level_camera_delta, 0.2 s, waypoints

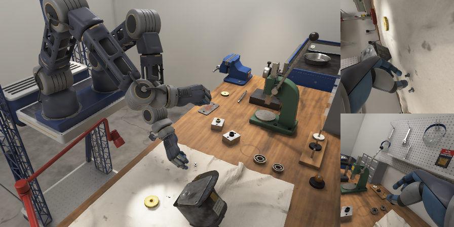R 101 416 726, 55 70 46, 82 -55 -15, 8, tips 12 24 105, 13 54 105, 5 37 62, -8 34 55. L 48 676 724, 70 71 -8, 12 0 99, 7, tips 13 -25 105, 13 -53 105, 5 -37 62, -8 -34 56. Camera 704, -1 54 84, 100 1 0

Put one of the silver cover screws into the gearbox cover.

R500500500500500500501t500500500i500500500m500500499r500500499 L500511499500500500501t500501500i500500500m500500501r500500499
